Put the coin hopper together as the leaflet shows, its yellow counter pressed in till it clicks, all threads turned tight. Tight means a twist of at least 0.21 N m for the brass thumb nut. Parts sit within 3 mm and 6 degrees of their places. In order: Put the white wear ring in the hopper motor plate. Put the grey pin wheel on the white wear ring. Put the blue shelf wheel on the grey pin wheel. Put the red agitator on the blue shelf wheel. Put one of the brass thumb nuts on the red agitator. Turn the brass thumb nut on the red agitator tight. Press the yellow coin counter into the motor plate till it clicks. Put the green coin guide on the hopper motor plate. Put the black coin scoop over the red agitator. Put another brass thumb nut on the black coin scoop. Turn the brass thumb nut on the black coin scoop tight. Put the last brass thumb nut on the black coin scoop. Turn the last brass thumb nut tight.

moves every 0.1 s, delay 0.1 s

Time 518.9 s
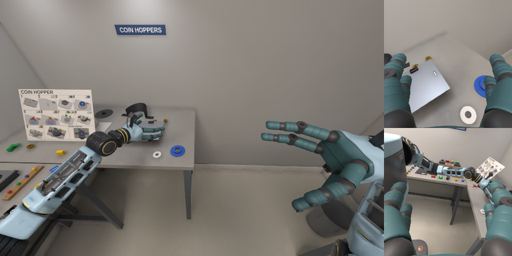C539 R540549288401512501499484599112t519434631i519566631m481566631r481434631e595612258 L451600374544535582584517448112t519566631i519434631m481434631r481566631e395596261

L506525488481498495500e500495505
L503512493
hold
hold
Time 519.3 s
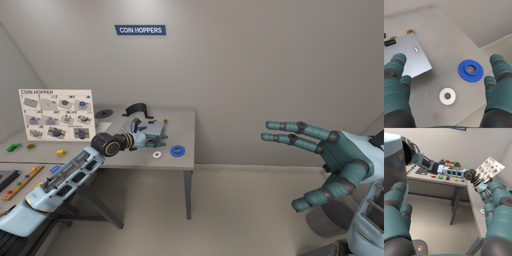C539 R540549288401512501499484599112t519434631i519566631m481566631r481434631e595612258 L454610370545550574585500448112t519566631i519434631m481434631r481566631e394595262

hold
hold
hold
L499499499
L499498498
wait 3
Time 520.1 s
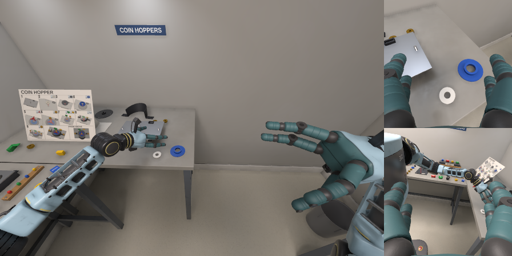C539 R540549288401512501499484599112t519434631i519566631m481566631r481434631e595612258 L453610370545550574585500448112t519566631i519434631m481434631r481566631e394594262

L500508499t500492500i500508500m500508500r500492500
L500518499t500488500i500512500m500512500r500488500
L500529499t500488500i500512500m500512500r500488500
L500535499t500489500i500511500m500511500r500489500
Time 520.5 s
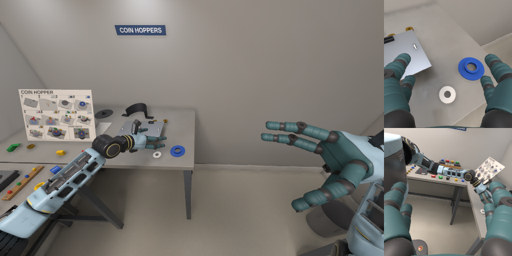C539 R540549288401512501499484599112t519434631i519566631m481566631r481434631e595612258 L453613370545550574585500448099t519557631i519442632m481442632r481558631e394595262

L500538499t500489500i500511500m500511500r500489500
L500539498t500489500i500511500m500511500r500489500
L499534498t500489500i500511500m500511500r500489500
L499529498t500490500i500511500m500511500r500489500
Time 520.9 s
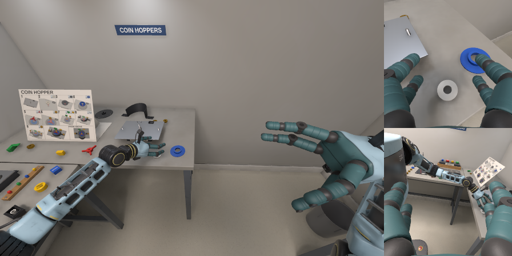C539 R540549288401512501499484599112t519434631i519566631m481566631r481434631e595612258 L453626370546550574585500448073t519544631i519454631m481454631r481546631e396599260

L500518499t500496500i500509500m500509500r500491500
Lt500496500i500504500m500504500r500496500
Lt500499500
Lt500490498i500513498m500513498r500487498
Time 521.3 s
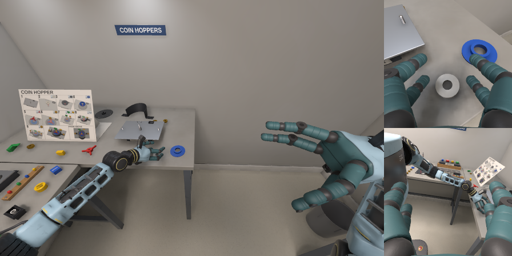C539 R540549288401512501499484599112t519434631i519566631m481566631r481434631e595612258 L453632370546550574585500448058t519537631i519463632m481463632r481537631e398601259

Lt500499500i500501500m500501500r500499500
Lt500490498i500516497m500516497r500484497
L499500499t500504500i500496500m500496500r500504500
L499503499t500503500
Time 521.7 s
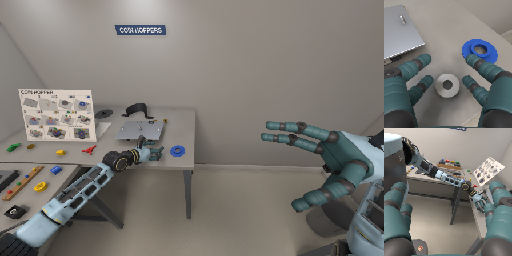C539 R540549288401512501499484599112t519434631i519566631m481566631r481434631e595612258 L453632370545550574585500448042t519530630i519472630m481472630r481528630e398601259

L499505499501501500500
L499506498
L499506498
L500507498
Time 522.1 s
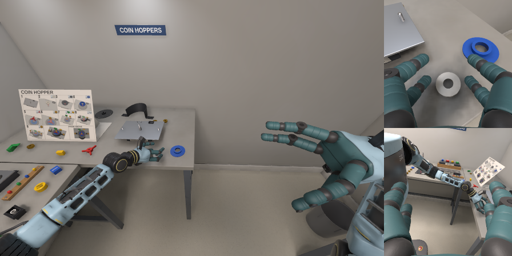C539 R540549288401512501499484599112t519434631i519566631m481566631r481434631e595612258 L453634370546550574585500447053t519535631i519466631m481466631r481534631e398601259

L500507499
L500507499
L500506499
L500506499
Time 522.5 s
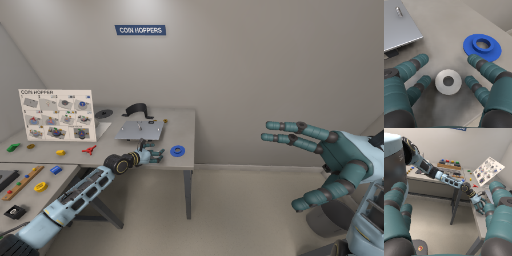C539 R540549288401512501499484599112t519434631i519566631m481566631r481434631e595612258 L453637370546549574585500447053t519535631i519465631m481465631r481535631e398602259

L500506499
L500505499
L500499499
hold
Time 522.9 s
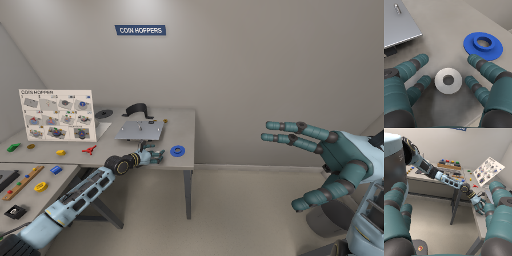C539 R540549288401512501499484599112t519434631i519566631m481566631r481434631e595612258 L453638370546549574585500447053t519535631i519465631m481465631r481534631e399602259

hold
hold
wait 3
L501500498
L501500498499499501500t500494500i500506500m500506500r500494500
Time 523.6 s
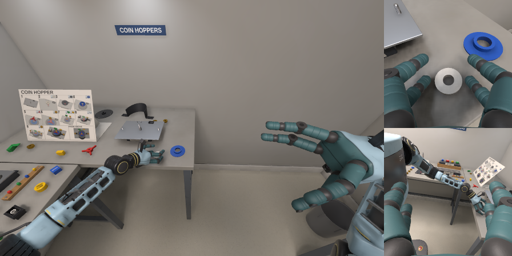C539 R540549288401512501499484599112t519434631i519566631m481566631r481434631e595612258 L453638370546550574585500447053t519535631i519465631m481465631r481535631e399602259

Lt500488500i500512500m500512500r500488500
L501501499t500488500i500512500m500512500r500488500
L500501499500500500500t500493500i500511500m500511500r500488500
Lt500500499i500503499m500504499r500496499
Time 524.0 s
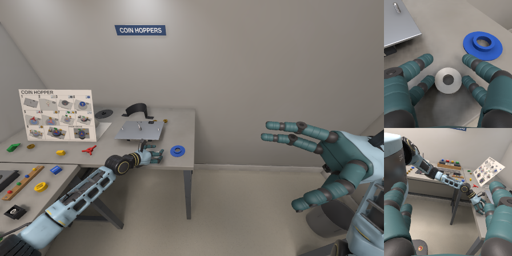C539 R540549288401512501499484599112t519434631i519566631m481566631r481434631e595612258 L453638370545550574585500448035t519525631i519474631m481473631r481529631e399603259

Lt500498499i500505498m500509498r500491498
Li500504498m500509497
hold
hold
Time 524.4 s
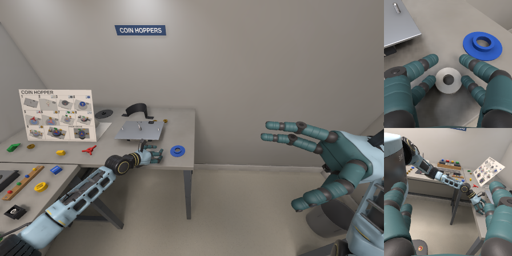C539 R540549288401512501499484599112t519434631i519566631m481566631r481434631e595612258 L453638370545550574585500447026t519522630i519480630m481474631r481528631e399603259

hold
hold
hold
L498490502500499500500
L495479506500497500500
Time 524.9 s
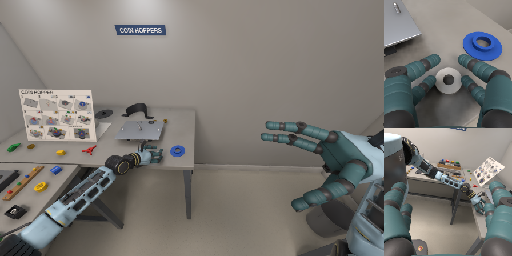C539 R540549288401512501499484599112t519434631i519566631m481566631r481434631e595612258 L453638370545550574585500448023t519521630i519482629m481474631r481528631e399603259

L487470516501492500500
L479469525500487501500
L472471534500481501500
L467473540500476500500
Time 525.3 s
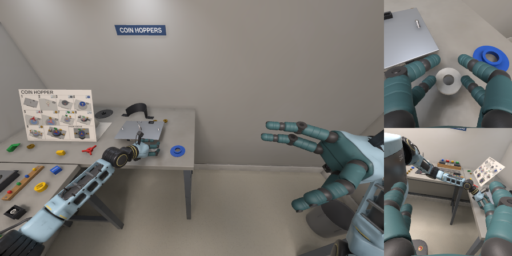C539 R540549288401512501499484599112t519434631i519566631m481566631r481434631e595612258 L448629376538551578590500456023t519521630i519482629m481474631r481528631e400602261

L465473544501472500500
L464473545501470500500
L464474544501469500500
L464474544501470500500e535481538
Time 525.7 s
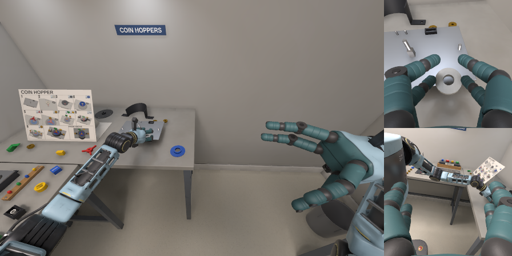C539 R540549288401513501499484599112t519434631i519566631m481566631r481434631e595612258 L436620392512551585599500486023t519521630i519482629m481474631r481528631e408601269

L466476542500473501500e533472538
L469479538500477501500
L475488530500484501500
L482498521501489501500
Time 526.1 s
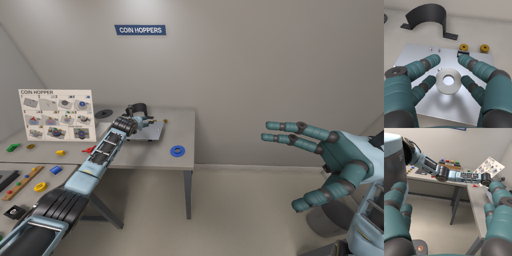C539 R540549288401512501499484599112t519434631i519566631m481566631r481434631e595612258 L424613406486551585599500516023t519521630i519482629m481474631r481528631e419593282

L489502512
hold
L497501500500499500500
hold
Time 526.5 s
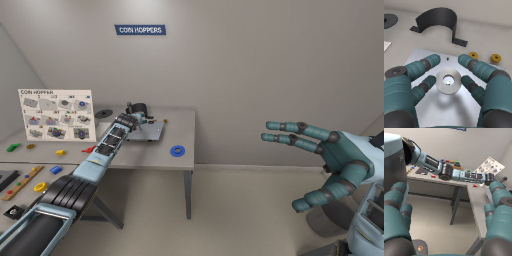C539 R540549288401512501499484599112t519434631i519566631m481566631r481434631e595612258 L420613411480550584597501523023t519521630i519482629m481474631r481528631e424587287

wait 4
L499501498500500499500
L499515498
L499540498
L500547498
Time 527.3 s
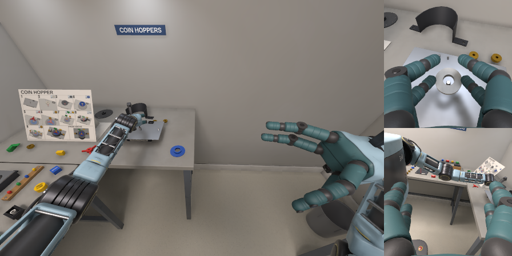C539 R540549288401512501499484599112t519434631i519566631m481566631r481434631e595612258 L420615411480550584597500523023t519521630i519482629m481474631r481528631e425587288

L500534497
hold
hold
hold
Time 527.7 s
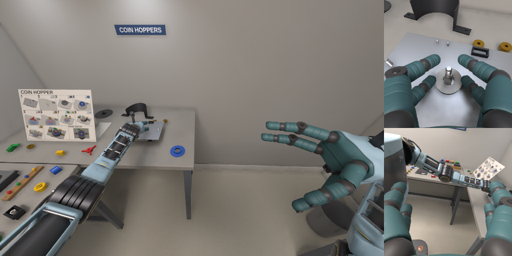C539 R540549288401512501499484599112t519434631i519566631m481566631r481434631e595612258 L420627410480550584597500523023t519521630i519482629m481474631r481528631e428588288

L499501498
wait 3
L499500499
hold
hold
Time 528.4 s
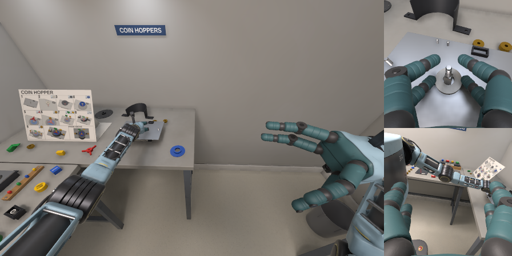C539 R540549288401512501499484599112t519434631i519566631m481566631r481434631e595612258 L420627411480550584597500523023t519521630i519482629m481474631r481528631e429588288

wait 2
Lt500501500i500498501m500506499r500492498
Lt500506501i500493502m500501500r500498499
Lt500510501i500487502m500495500r500503500
Lt500511501i500487501m500493500r500505500
Lm500493500
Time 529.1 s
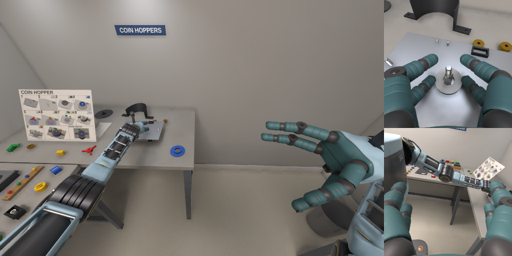C539 R540549288401512501499484599112t519434631i519566631m481566631r481434631e595612258 L420627411480550584597500523033t519526631i519477630m481473631r481529631e429587288

Li500495500m500493500r500504500
Lt500501500m500494501r500504500
hold
L501493496r500503500
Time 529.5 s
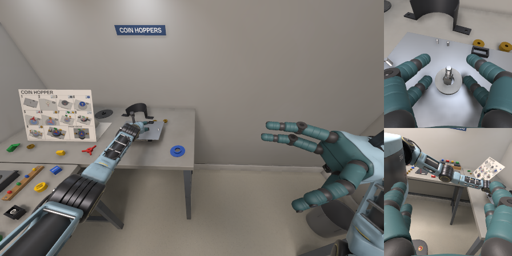C539 R540549288401512501499484599112t519434631i519566631m481566631r481434631e595612258 L420627411480550584597500523049t519533631i519468631m481467631r481533631e429587288

L503484494r500501500
L510475486500502500500m500500501r500499500
L518472476500504500500m500502500
L526472465500506500500
